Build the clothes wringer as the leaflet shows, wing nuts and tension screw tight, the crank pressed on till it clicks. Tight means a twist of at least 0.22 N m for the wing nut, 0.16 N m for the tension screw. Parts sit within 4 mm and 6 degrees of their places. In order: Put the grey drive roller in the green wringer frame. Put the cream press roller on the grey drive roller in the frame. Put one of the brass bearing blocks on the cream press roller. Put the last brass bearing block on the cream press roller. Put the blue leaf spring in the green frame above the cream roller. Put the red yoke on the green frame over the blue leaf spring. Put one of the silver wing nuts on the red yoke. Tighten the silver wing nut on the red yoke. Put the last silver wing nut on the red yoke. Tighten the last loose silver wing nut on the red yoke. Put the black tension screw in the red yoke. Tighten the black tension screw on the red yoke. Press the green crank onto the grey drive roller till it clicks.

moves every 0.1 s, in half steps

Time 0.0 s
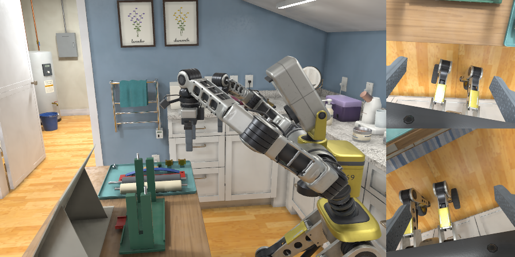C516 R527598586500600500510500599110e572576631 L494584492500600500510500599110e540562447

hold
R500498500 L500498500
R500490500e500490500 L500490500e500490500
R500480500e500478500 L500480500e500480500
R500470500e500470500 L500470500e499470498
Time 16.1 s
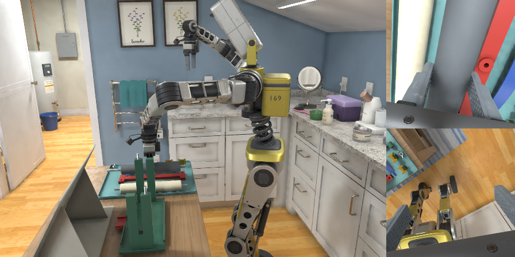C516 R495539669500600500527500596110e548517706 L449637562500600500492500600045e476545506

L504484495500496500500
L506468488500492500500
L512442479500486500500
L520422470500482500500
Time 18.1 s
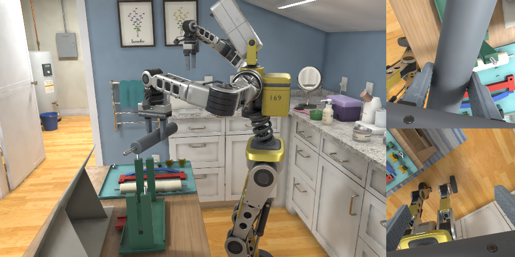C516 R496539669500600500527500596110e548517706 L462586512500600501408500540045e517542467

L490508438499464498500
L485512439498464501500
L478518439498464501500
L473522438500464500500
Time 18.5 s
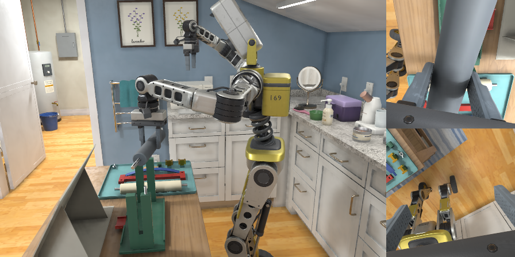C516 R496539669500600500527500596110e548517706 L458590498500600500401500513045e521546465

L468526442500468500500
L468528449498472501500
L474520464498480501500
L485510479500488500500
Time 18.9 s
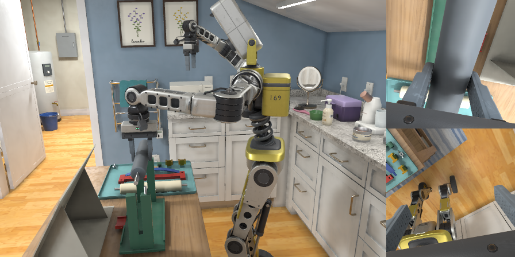C516 R495539668500600500527500596110e548517706 L452596488500600500400500493045e521546465

L491502491500494500500
hold
hold
hold
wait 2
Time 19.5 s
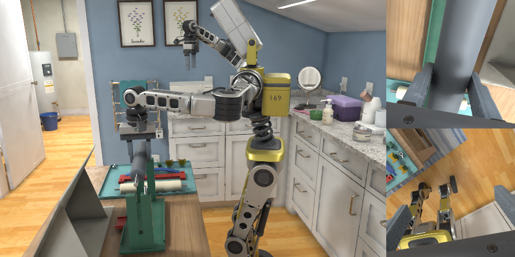C516 R495539669500600500527500596110e548517706 L451596487500600500400500492045e520546465

L502494503
hold
hold
hold
L500508500
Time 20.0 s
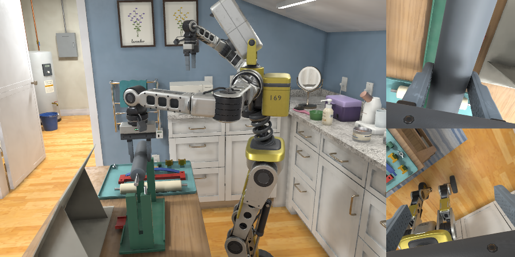C516 R495539669500600500527500596110e548517706 L451596487500600500400500492045e520546465

L500520500
L500526500
L500526500
L500522500
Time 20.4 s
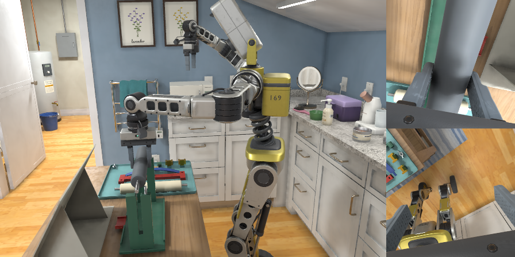C516 R495539668500600500527500596110e548517706 L451602487500600500400500492045e520547465

L500516500
L500512500
L501510502
L501510502
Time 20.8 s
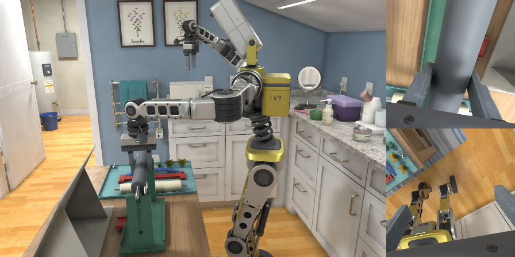C516 R495539668500600500527500596110e548517706 L451606487500600500400500492045e520547465

L500512500
L500512500
L500510500
L501508502
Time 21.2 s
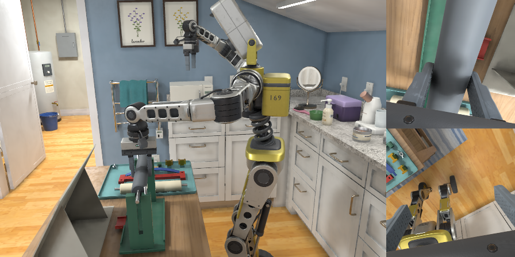C516 R495539668500600500527500596110e548517706 L451610487500600500400500492045e520547465

L501506502
hold
L500498500500500500500
hold
hold
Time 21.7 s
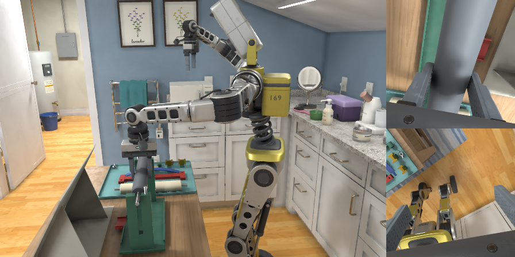C516 R496539669500600500527500596110e548517706 L451611487500600500400500492045e519547466

L502510499
L502528499
L500546500
L501556502
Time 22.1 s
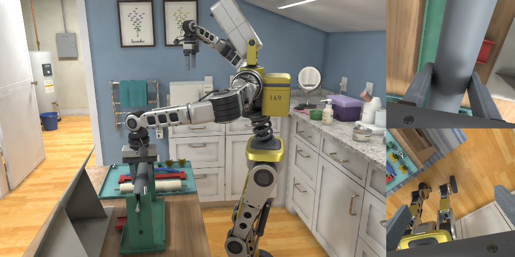C516 R496539668500600500527500596110e548517706 L451618487500600500400500492045e518547466

L500560500
L500562500
L500562500
L501556502
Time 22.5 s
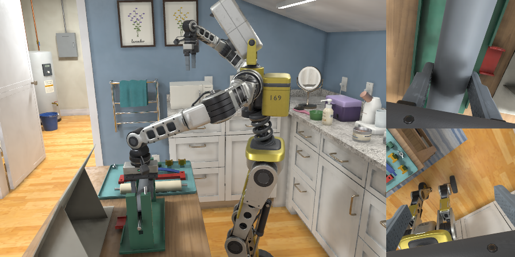C516 R495539668500600500527500596110e548517706 L451633487500600500400500492045e514547468

L500542500e487510509
L500526500
L500514500
L501506502
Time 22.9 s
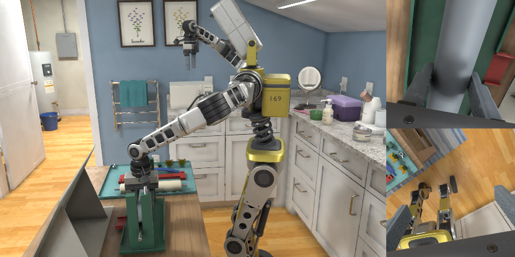C516 R495539668500600500527500596110e548517706 L451640487500600500400500492045e511549469

hold
hold
L500500500500500500514
L500500500500500500513
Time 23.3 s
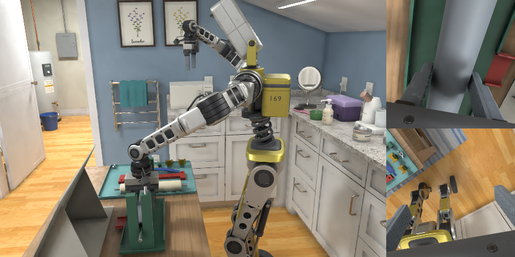C516 R496539669500600500527500596110e548517706 L451641487500600500400500492058e510549469

hold
hold
L502498499
L500484500
L500466500
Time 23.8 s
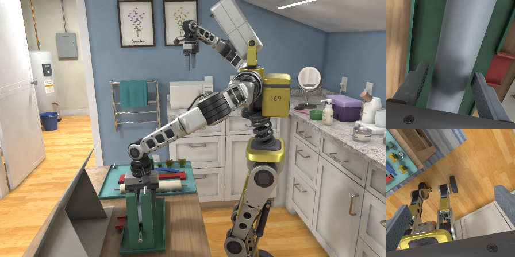C516 R496539669500600500527500596110e548517706 L451639487500600500400500492058e511549469

L501438502
L500410500
L500398500
L500396500
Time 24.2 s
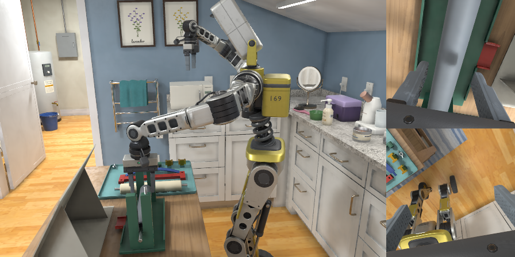C516 R496539669500600500527500596110e548517706 L451621487499600500400499492058e518548466

L504394502
L509398506499496498504
L526422523499482498500
L545450541500470500500
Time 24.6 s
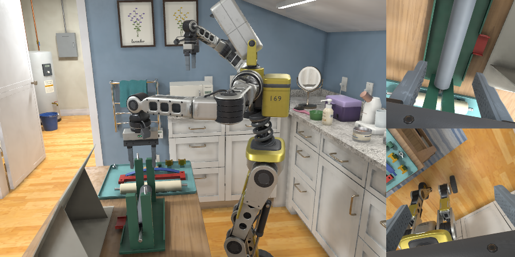C516 R496539669500600500527500596110e548517706 L454600490500600500401500486062e522548465

L551472550500466500500
L546486550502464499500
L536494550502464499500
L529496550500464497500
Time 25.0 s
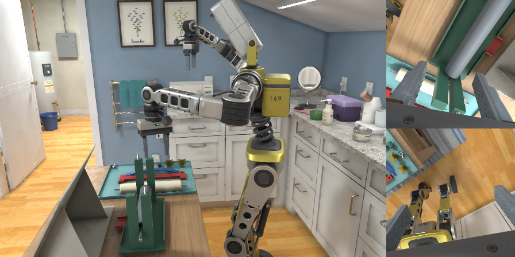C516 R496539669500600500527500596110e548517706 L464596501499600500408499460062e526549464

L522498551500462497500
L516500550500462500500
L514500549500464500500
L512498548500464500500
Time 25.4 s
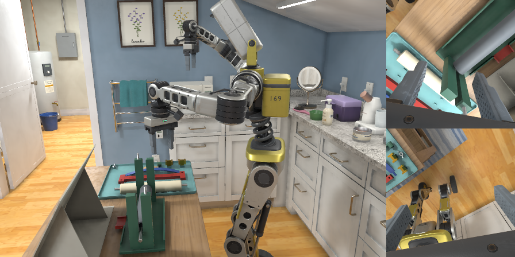C516 R496539669500600500527500596110e548517706 L468596512500600499423499436062e522547465

L510500547502464499500
L508506549502464499500
L505510548500462500500
L502514548500462500500e466486515
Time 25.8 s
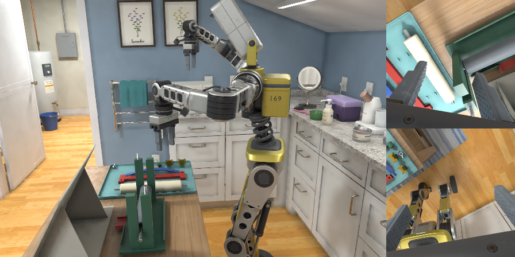C516 R496539669500600500527500596110e548517706 L470597523500600500444500417062e516545467

L500522547500464500500e463482520
L495528548500464500500
L491536546501464502500
L489546545501464502500
